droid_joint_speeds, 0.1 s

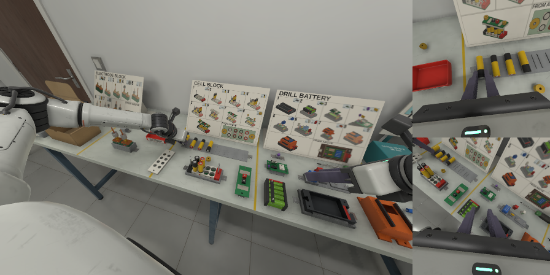R joints 80 56 -72 121 -105 69 26, 500 -140 182, 45 36 -82, 63 -77 0, 36. L joints 97 65 -121 102 -127 45 67, 574 395 33, 56 10 -82, 16 -99 0, 20. Torso joints 388. Base. Head 27 40. Camera 146 39 517, 68 35 -64, 46 -89 0

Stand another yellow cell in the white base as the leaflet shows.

[0.00, 0.00, 0.00, 0.00, 0.00, 0.00, 0.00, 0.72, 0.37, 0.14, 0.13, 0.24, 0.24, 0.43, -0.53, 1.00, 0.000, 0.000, 0.000, 0.00, 0.00, 0.00]
